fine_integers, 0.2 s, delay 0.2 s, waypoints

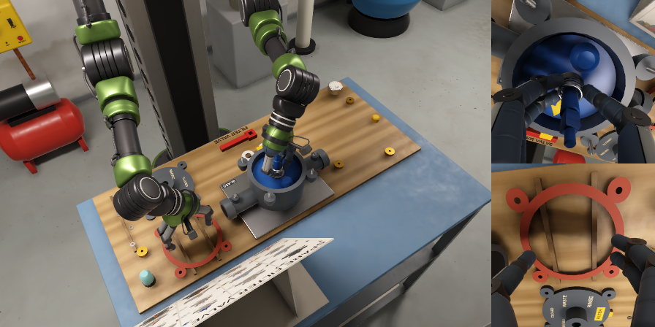R 598 -271 68, 0 0 -100, 0 -100 0, 90, tips 0 -54 146, 12 53 147, -12 53 147. L 590 -1 129, 3 -2 -100, 35 -94 3, 22, tips 0 19 145, 12 -19 146, -12 -22 147. Base. Camera 1060 -338 903, -54 28 -79, 52 86 -5
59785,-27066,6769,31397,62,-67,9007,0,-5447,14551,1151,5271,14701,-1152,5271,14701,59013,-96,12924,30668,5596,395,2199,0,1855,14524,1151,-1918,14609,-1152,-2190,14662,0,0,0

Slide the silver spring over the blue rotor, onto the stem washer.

59768,-27043,6777,31387,63,-69,9070,0,-5475,14548,1152,5293,14658,-1151,5293,14658,59013,-96,13724,30667,5595,396,2705,0,2181,14558,1151,-2217,14634,-1151,-2496,14688,-17,-26,-3
